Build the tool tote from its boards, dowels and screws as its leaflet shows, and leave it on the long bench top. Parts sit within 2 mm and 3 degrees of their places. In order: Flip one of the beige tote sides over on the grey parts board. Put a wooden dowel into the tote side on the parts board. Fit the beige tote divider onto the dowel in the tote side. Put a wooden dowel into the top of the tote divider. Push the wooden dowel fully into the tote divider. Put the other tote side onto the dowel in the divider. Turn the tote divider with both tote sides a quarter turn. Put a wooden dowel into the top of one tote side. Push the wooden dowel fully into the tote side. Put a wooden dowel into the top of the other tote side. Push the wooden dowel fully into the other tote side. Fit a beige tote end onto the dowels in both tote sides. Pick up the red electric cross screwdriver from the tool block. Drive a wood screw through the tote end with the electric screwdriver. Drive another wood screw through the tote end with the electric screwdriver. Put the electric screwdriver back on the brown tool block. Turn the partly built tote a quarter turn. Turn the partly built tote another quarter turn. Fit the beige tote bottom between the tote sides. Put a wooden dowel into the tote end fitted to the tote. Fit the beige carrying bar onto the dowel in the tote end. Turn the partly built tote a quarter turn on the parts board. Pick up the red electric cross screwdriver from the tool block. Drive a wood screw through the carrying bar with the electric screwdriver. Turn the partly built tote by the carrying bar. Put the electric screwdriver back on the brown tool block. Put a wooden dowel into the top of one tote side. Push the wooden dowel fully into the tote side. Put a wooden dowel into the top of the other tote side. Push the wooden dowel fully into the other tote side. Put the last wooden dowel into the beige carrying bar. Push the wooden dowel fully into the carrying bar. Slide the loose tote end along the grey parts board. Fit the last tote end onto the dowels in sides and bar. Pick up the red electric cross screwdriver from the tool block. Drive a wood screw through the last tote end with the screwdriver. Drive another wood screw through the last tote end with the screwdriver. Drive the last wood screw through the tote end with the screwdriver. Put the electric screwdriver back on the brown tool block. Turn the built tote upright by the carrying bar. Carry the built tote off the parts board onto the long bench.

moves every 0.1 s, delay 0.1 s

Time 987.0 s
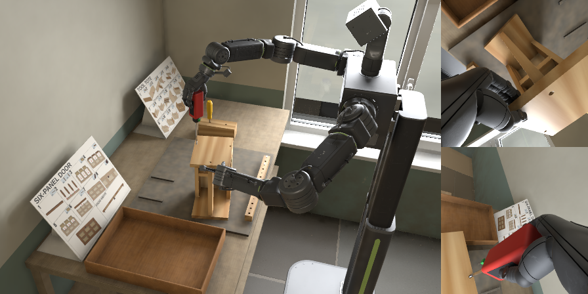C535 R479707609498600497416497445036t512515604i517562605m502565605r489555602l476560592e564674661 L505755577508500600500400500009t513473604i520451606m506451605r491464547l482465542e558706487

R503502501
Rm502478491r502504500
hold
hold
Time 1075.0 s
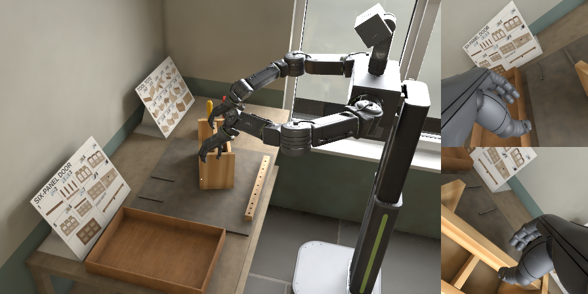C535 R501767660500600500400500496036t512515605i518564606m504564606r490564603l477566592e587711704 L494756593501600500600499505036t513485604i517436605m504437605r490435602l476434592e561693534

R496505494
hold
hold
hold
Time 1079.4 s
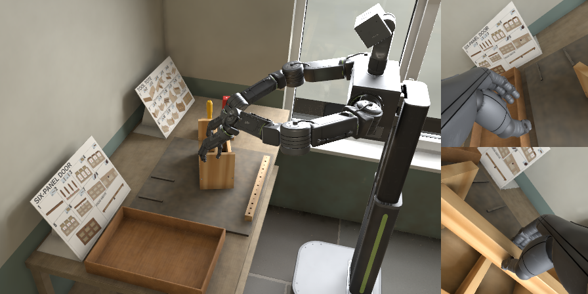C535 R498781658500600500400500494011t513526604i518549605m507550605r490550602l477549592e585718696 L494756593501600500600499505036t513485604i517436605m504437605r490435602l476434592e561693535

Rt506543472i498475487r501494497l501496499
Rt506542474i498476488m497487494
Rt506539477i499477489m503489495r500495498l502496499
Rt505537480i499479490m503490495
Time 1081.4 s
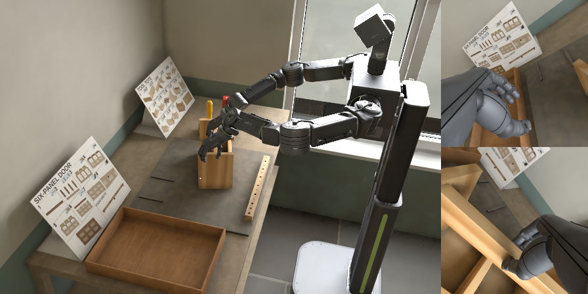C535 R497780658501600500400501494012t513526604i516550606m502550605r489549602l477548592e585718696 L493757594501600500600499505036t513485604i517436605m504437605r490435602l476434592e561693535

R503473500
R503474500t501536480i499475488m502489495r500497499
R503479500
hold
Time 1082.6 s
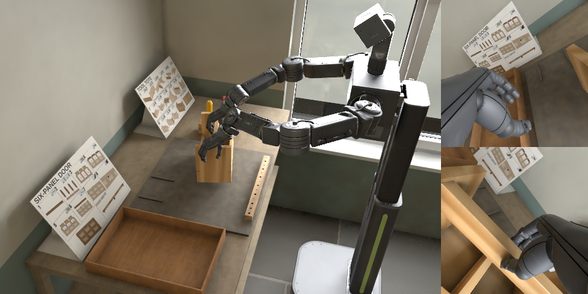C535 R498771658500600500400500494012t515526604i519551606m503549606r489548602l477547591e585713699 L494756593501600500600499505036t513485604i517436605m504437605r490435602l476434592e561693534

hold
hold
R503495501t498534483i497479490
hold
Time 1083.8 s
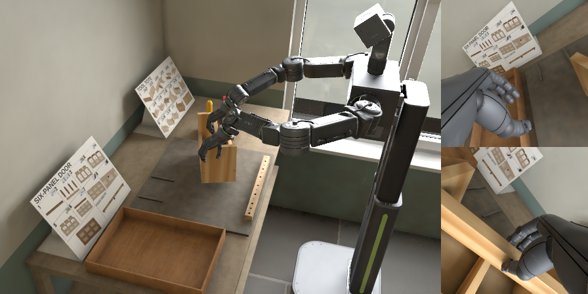C535 R498771658500600500400500494012t512524605i523548605m504549606r490549603l478549592e585713699 L493756593501600500600499505036t513485604i517436605m504437605r490435602l476434592e561693534

Rt501532486
Rt502531486i494486493m500494497
Rt504530487i499486494
Rt505532486i501484493m501493496l500499499
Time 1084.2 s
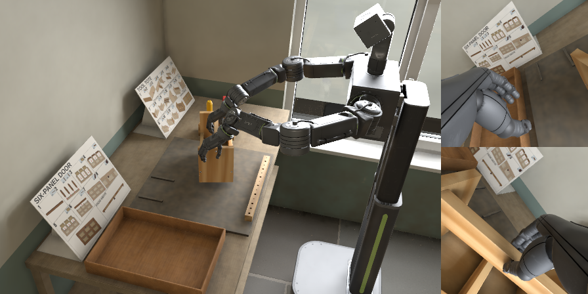C535 R498771658500600500400500494013t509524605i516550606m503549606r490548603l478547591e585713699 L493756593501600500600499505036t513485604i517436605m504437605r490435602l476434592e561693534

Rt505536482i500479491m500491496r500496498
Rt505538480i499477489m500490495l499500500
hold
Rt505537480i498479489r501495498
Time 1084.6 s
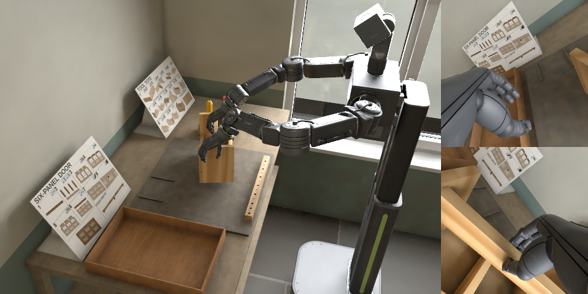C535 R498771658500600500400500494012t511524605i519549606m503549605r489549603l478548591e585713699 L494756593501600500600499505036t513485604i517436605m504437605r490435602l476434592e561693534

Rt506537481i500480490
hold
Rt506538479i501477489
hold
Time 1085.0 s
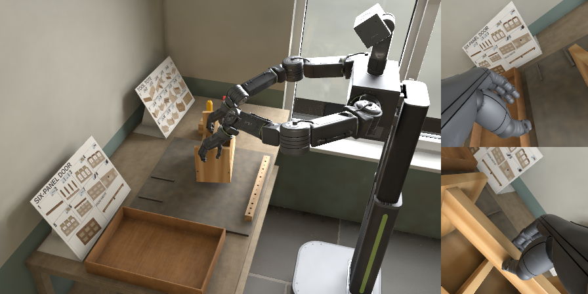C535 R498771658500600500400500494012t512525604i515551606m503549605r490547602l478547591e585713699 L494756593501600500600499505036t513485604i517436605m504437605r490435602l476434592e561693534

hold
hold
hold
Rt504537480r500497499
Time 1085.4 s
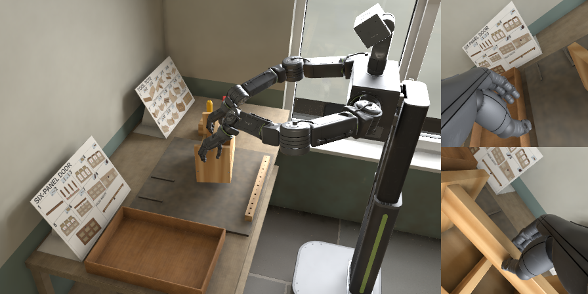C535 R498771658500600500400500494012t513525604i516551606m503549605r490548602l478547591e585713699 L493756593501600500600499505036t513485604i517436605m504437605r490435602l476434592e561693534

hold
hold
Rt504536481i500477489
hold
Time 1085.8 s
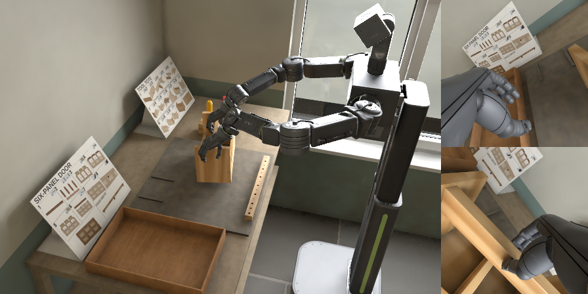C535 R498771658500600500400500494012t512525604i516551606m503549605r489548602l478547591e585713699 L493756593501600500600499505036t513485604i517436605m504437605r490435602l476434592e561693534

hold
hold
Rt503535482m501491496
hold
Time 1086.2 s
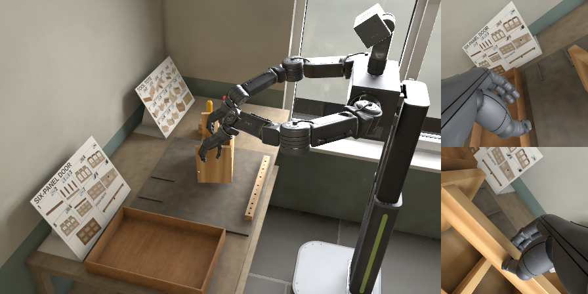C535 R498771658500600500400500494012t512525604i518550606m503549605r489548603l478547591e585713699 L493756593501600500600499505036t513485604i517436605m504437605r490435602l476434592e561693534

hold
hold
R507494502e499496502
R512493504500501500500e502495509
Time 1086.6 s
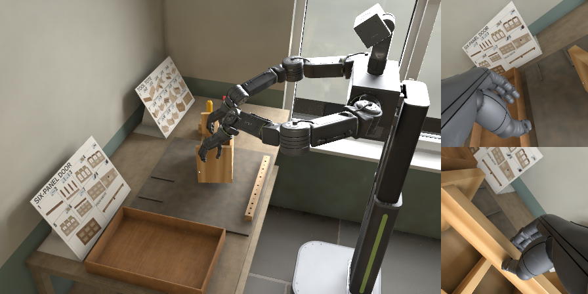C535 R498771658500600500400500494012t512525604i518550606m504549606r489548603l477547591e585713699 L493756593501600500600499505036t513485604i517436605m504437605r490435602l476434592e561693534

R521490507500502501500e505494519
R528487510500504501500e509494526
R535485513499505500500e513492532
R539485514499505500500e515492533
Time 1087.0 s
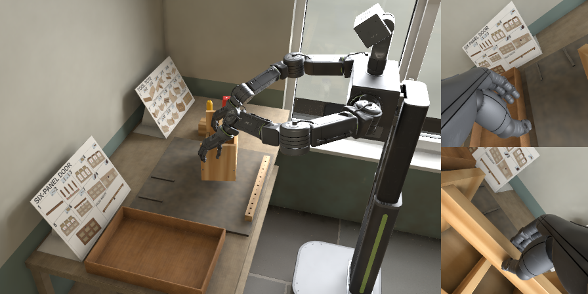C535 R504769660499600500400499497012t512525604i518550606m504550606r489548603l477547591e587712705 L493756593501600500600499505036t513485604i517436605m504437605r490435602l476434592e561693534

R541484514499505500500e517492533
R541485515500506500500e518493531 L502499500
R541485517500506500500e519492530
R541486520500506500500e521495529
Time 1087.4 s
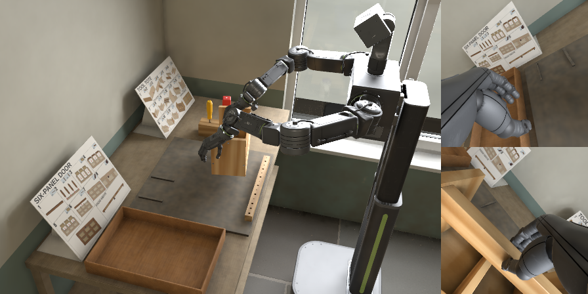C535 R517765664498600499400498504012t512525604i518550606m504550606r489548603l477548591e593709717 L494756593501600500600499505036t513485604i517436605m504437605r490435602l476434592e561693534

R540488526500505500500e524495530
R540491531500505499500e528494532
R539494537500505499500e532494533
R539495539500505499500t504534483i498478490e535495532
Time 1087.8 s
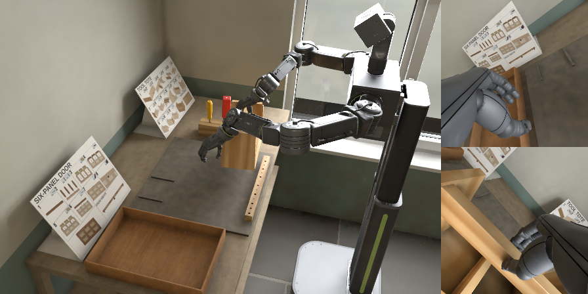C535 R530763673498600499401498510012t512525604i518550606m504550606r489548603l477548591e602708728 L494757593501600500600499505036t513485604i517436605m504437605r490435602l476434592e561693534

R538495541500505499500e538495531
R537496541500505499500e540495529
R533497543500504499500e541495526
R529499545500503499500e542496523
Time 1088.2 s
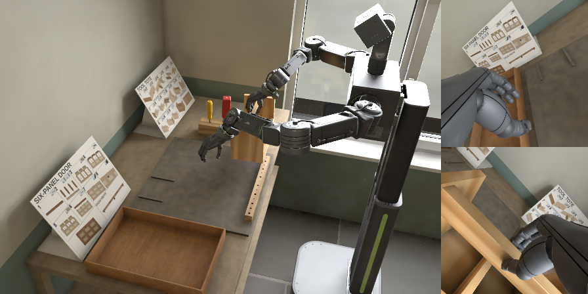C535 R543762687498600499401498516012t513525604i518550606m504549606r489548603l477547591e615706739 L494756594501600500600499505036t513485604i517436605m504437605r490435602l476434592e561693534

R523501548e542498520
R519503550500501500500e541497517
R517504552e540497514
R516504552e537496511
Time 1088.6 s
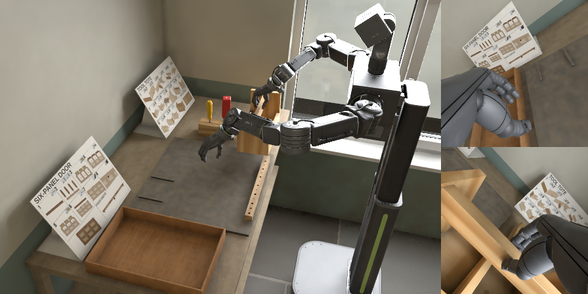C535 R550764703498600498402499518012t513525604i518550606m504549606r489548603l477547591e630706747 L494756594501600500600499505036t513485604i517436605m504437605r490435602l476434592e561693535

R516503551t504533484l501499500e535495509
R515503550e532495507
R514503550e529496505
R513504549t503533484i498479490e526496504
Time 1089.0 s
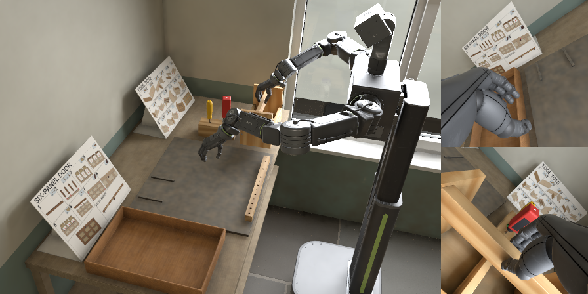C535 R555767721498600498402498518012t513525604i518550606m504549606r489548603l478547591e644704750 L494756594501600500600499505036t513485604i517436605m504437605r490435602l476434592e561693535

R511505546
R509506542
R507507537
R505508535501500500500
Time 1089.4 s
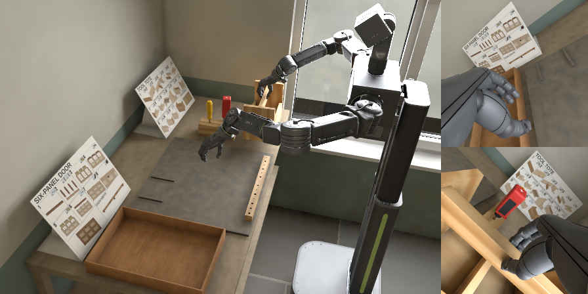C535 R559770738498600498402498518012t513525605i520550606m504549606r489548603l478547591e652703751 L494756594501600500600499505036t513485604i517436605m504437605r490435602l476434592e561693535

R503509533
R502509532501499500500
R502508530
R503507528
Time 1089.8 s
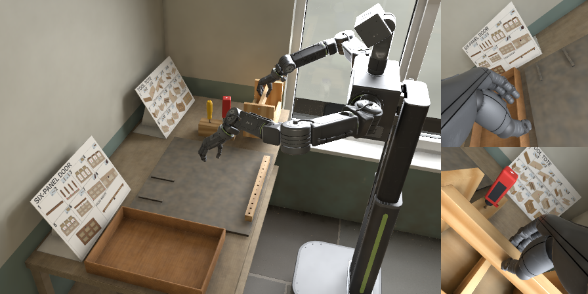C535 R559774748498600499402498517012t513525605i520550606m504549606r489548603l478547592e654704751 L494756594501600500600499505036t513485604i517436605m504437605r490435602l476434592e561693535

R503504521
R502501514
R501498506
hold
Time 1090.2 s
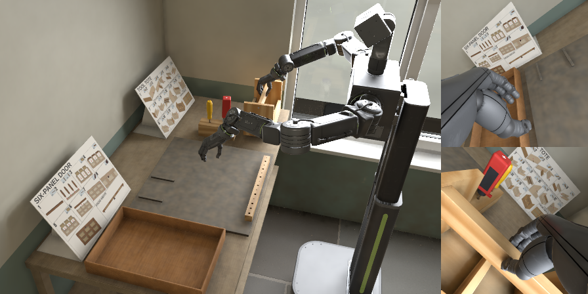C535 R560778757498600499401498517012t513525605i520550606m504549606r489548603l478547592e653705751 L494756594501600500600499505036t513485604i517436605m504437605r490435602l476434592e561693535

Rt504533484i497478489m499492496r501496499
hold
hold
Ri500479490l499500500
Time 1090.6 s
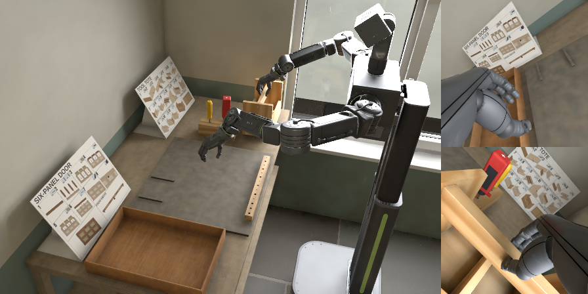C535 R560778758498600499401498517012t513525605i517550606m503549606r490547603l478547591e653705751 L494756594501600500600499505036t513485604i517436605m504437605r490435602l476434592e561693535

Rt504534483m501492496l499500500
R501494496
Rt503536481i502478490m501492496
R500494496i502477490m501491496l500499500
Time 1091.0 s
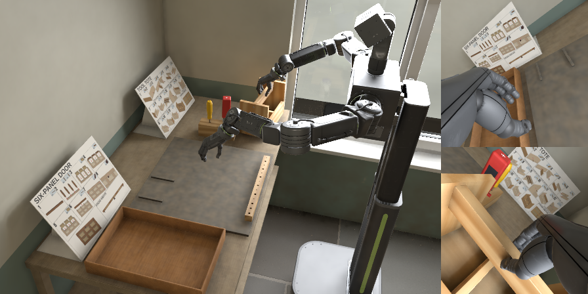C535 R560778758498600499401498517012t515526604i514551606m503549605r490546602l478547591e653705751 L494756594501600500600499505036t513485604i517436605m504437605r490435602l476434592e561693535

Ri502476489
R501495497500499500500t501536481i500475488
Rt501535482
Rt501533483i500477489l500499500
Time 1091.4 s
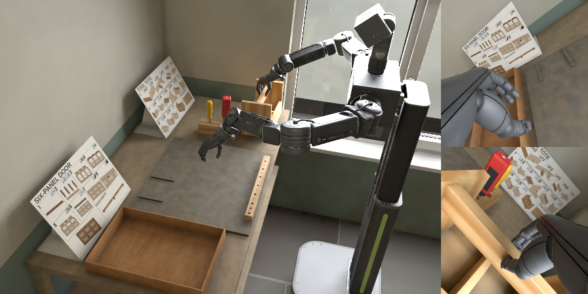C535 R560778757498600499401498516012t514526604i516551606m504549606r490547603l477546591e653705751 L494756594501600500600499505036t513485604i517436605m504437605r490435602l476434592e561693535

Rt501532484i500478490m500491496
Rm500492496
Rt500531485
hold
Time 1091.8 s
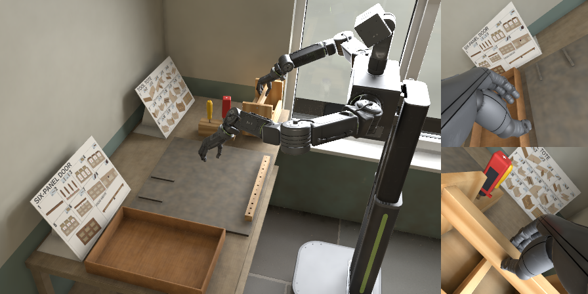C535 R560778757498600499401498516012t514525604i519550606m504549606r490548603l477546592e653705751 L494756594501600500600499505036t513485604i517436605m504437605r490435602l476434592e561693535

Ri498479490l500498499
hold
hold
hold
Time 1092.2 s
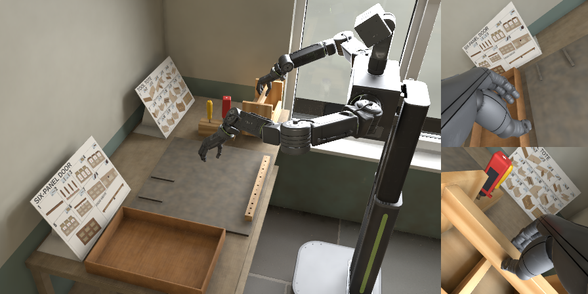C535 R560778757498600499401498516012t513525604i516550606m504549606r490547603l477545591e653705751 L494756594501600500600499505036t513485604i517436605m504437605r490435602l476434592e561693535

R501497498t501533484l501500500
R502498497
R502500496501500501500
R503502495502499502500
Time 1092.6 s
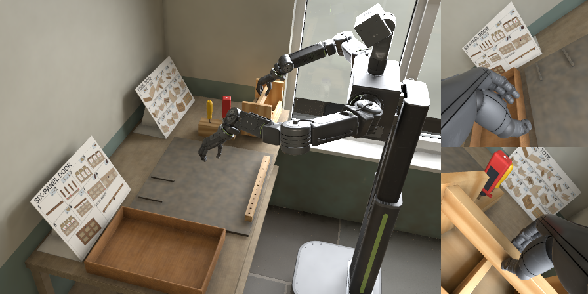C535 R560778757498600499401498516012t513525604i516550606m504549606r490547603l477546591e653705751 L494756594501600500600499505036t513485604i517436605m504437605r490435602l476434592e561693535

R504503495502499503500
R504503495502499503500
R503503496
R502502497
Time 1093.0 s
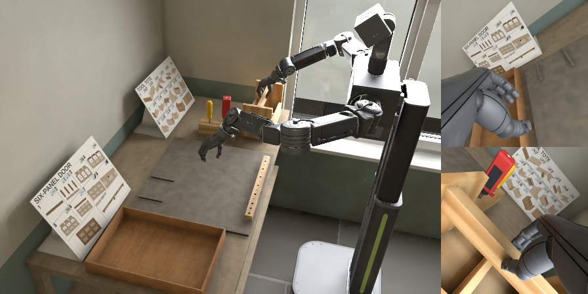C535 R560781756496600501401495515012t513525604i516550606m504549606r490547603l478546591e654706751 L494756594501600500600499505036t513485604i517436605m504437605r490435602l476434592e561693535

R502501498
R501499498
R501498498
R501497497
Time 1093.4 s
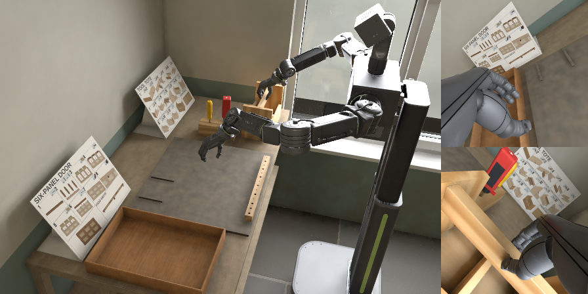C535 R561783756495600501401495515012t513525604i516550606m504549606r490547603l478546591e654706751 L494756594501600500600499505036t513485604i517436605m504437605r490435602l476434592e561693535

hold
hold
R501497498
Rt500534483
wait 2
R501498498
R501499498
R501500498501500501500
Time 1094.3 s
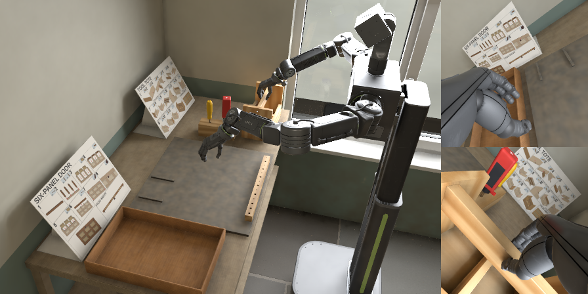C535 R561783756495600501401495515012t513525604i516550606m504549606r490547603l478546591e653706751 L494756594501600500600499505036t513485604i517436605m504437605r490435602l476434592e561693535

R501501498
Ri501478489
R501505498t500526489i501483493m500494497
Rt500509497i501494498m500498499r500499500
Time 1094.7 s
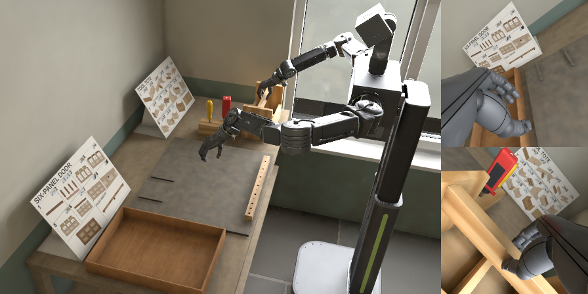C535 R561783756494600502401494515012t513525604i516550606m504549606r490547603l477546591e653707751 L494756594501600500600499505036t513485604i517436605m504437605r490435602l476434592e561693535

Rt500499500i500501500m500501500r500501500l500501500
R501504499t500499500i499501500m500501500r500502500l500502500
Rt500499500i499501500m500502500r500502500l500502500
Rt500499500i499502500m500502500r500503500l500503500
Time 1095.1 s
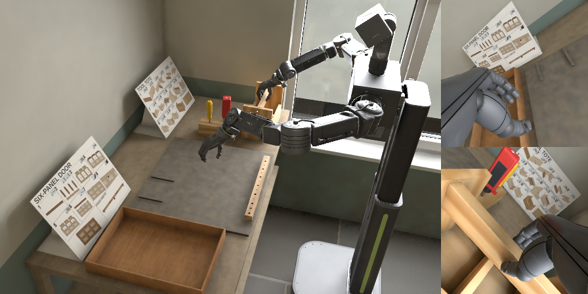C535 R560784756494600502401494515016t513523605i516552606m504551605r490549603l477547591e653707751 L494756594501600500600499505036t513485604i517436605m504437605r490435602l476434592e561693535

Rt500496500i499505500m500506500r500507500l500507500
Rt500491500i501510500m500510500r500509499l499511501
Rt500488500i501513500m500514500r500513499l499515501
Ri502511499m500512500r500512500l499514500
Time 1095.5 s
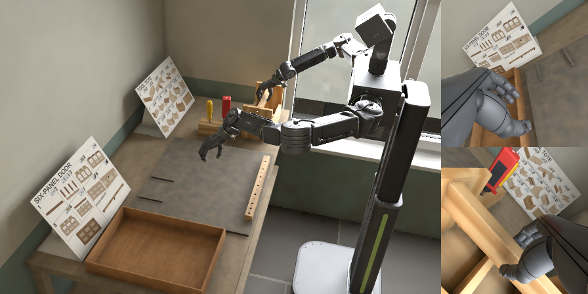C535 R561784756494600502401494515030t513517605i516560606m504559605r490557602l477556592e653707751 L494756594501600500600499505036t513485604i517436605m504437605r490435602l476434592e561693535

Rr500510500l500512499
hold
hold
hold
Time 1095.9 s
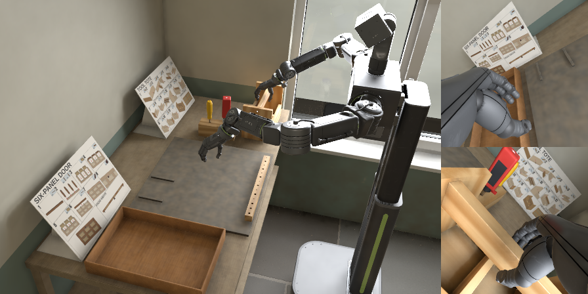C535 R561784756494600502401494515047t512509605i518569605m504568606r490569602l476571591e653707751 L494756594501600500600499505036t513485604i517436605m504437605r490435602l476434592e561693535

R501498499
R501495499
R501490499t500501500
R501482498
R501474497
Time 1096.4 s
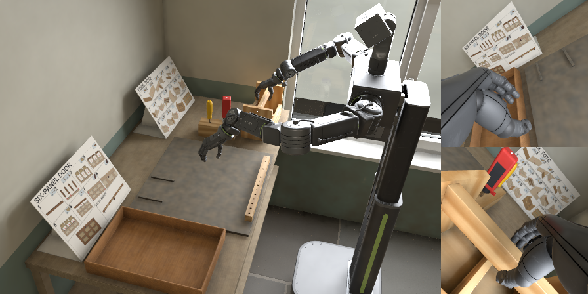C535 R561783756494600502401494515046t512510604i518569605m504568606r490569602l476571591e653707751 L494756594501600500600499505036t513485604i517436605m504437605r490435602l476434592e561693535

R502467493
R503463489
R505461481
R505460475
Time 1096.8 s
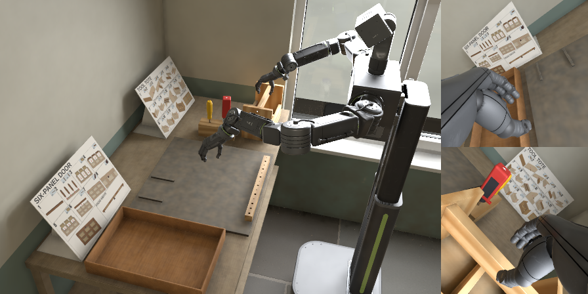C535 R561772754494600502401494515046t512510604i518569605m504568605r490569602l476571591e657704751 L494756594501600500600499505036t513485604i517436605m504437605r490435602l476434592e561693535

R506462472
R505466473
R505474478
R504481485
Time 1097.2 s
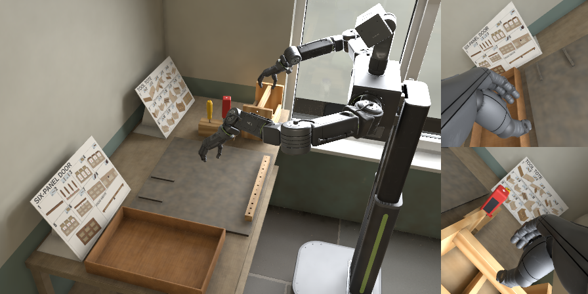C535 R562760746494600503401494515046t512510604i518569605m504568605r490569602l476571591e661702751 L494756594501600500600499505036t513485604i517436605m504437605r490435602l476434592e561693535

R503489491
hold
hold
hold
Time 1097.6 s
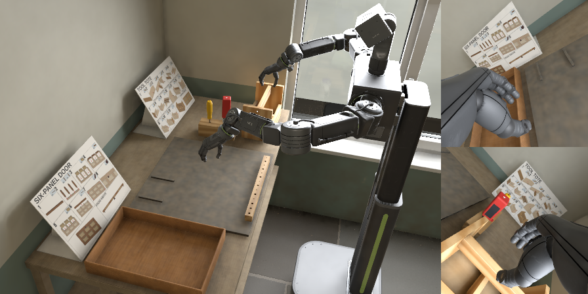C535 R563756742494600502401494515046t512510604i518569605m504568605r490569602l476571591e662701751 L494756594501600500600499505036t513485604i517436605m504437605r490435602l476434592e561693535

hold
hold
R500500500
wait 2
R501500500
hold
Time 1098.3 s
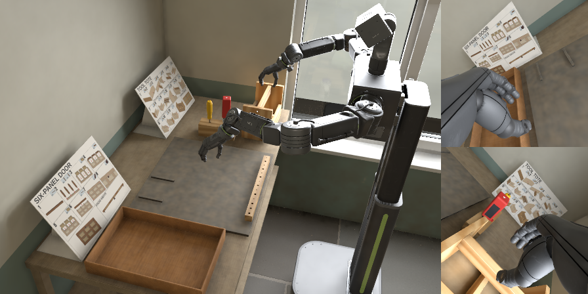C535 R563756742494600502401494515046t512510604i518569605m504568605r490569602l476571591e662701751 L494756594501600500600499505036t513485604i517436605m504437605r490435602l476434592e561693535

hold
hold
hold
hold
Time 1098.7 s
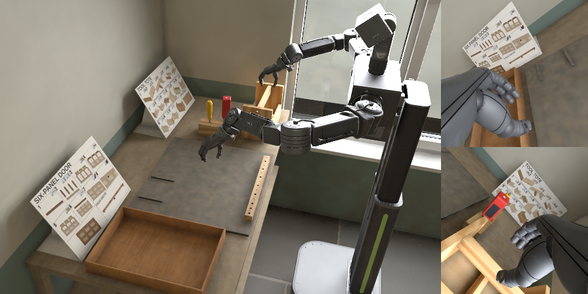C535 R563756742494600502401494515046t512510604i518569605m504568605r490569602l476571591e662701751 L494756594501600500600499505036t513485604i517436605m504437605r490435602l476434592e561693535

hold
hold
hold
hold
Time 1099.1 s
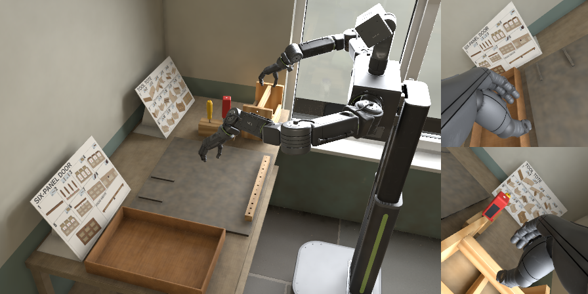C535 R563756742494600502401494515046t512510604i518569605m504568605r490569602l476571591e662701751 L494756594501600500600499505036t513485604i517436605m504437605r490435602l476434592e561693535

done
